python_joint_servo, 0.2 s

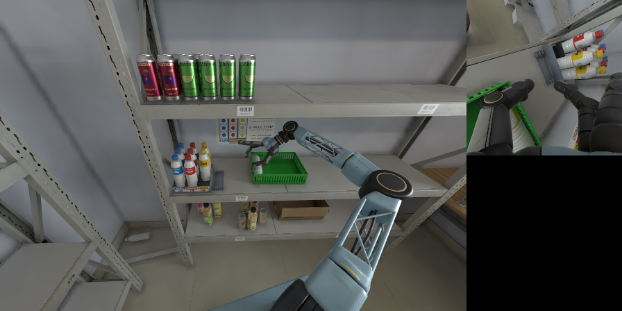R joints 70 78 93 86 -28 76 -43, 738 -129 1103, 6 80 -60, 55 47 69, 38, tips 0 -31 176, 30 122 159, 0 29 178, -30 122 159. Torso joints 480. Base. Head -15 34. Camera 25 180 1651, 80 -22 -56, -27 -96 0
arm.servo_j([1.217, 1.360, 1.629, 1.497, -0.487, 1.323, -0.746])
arm.gripper.move(0.038)
arm.move_thumb(0.000, -0.031, 0.176)
arm.move_index(0.030, 0.122, 0.159)
arm.move_middle(0.000, 0.029, 0.178)
arm.move_ring(-0.030, 0.122, 0.159)
torso.move(0.480)
base.move(0.000, 0.000, 0.000)
head.move(-0.270, 0.594)

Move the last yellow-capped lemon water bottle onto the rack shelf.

arm.servo_j([1.225, 1.360, 1.637, 1.474, -0.566, 1.401, -0.873])
arm.move_index(0.030, 0.125, 0.156)
arm.move_ring(-0.030, 0.126, 0.156)
